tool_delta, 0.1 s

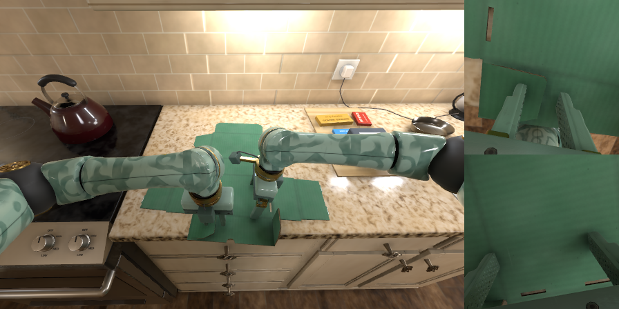R 64 495 310, -17 98 1, 6 0 100, 100. L -46 489 237, 7 100 -1, 100 -7 -7, 35. Base. Head 0 46. Camera 512, 0 72 70, 100 0 0

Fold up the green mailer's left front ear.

R499500508499500500501 L501496491500500500500 B500500500
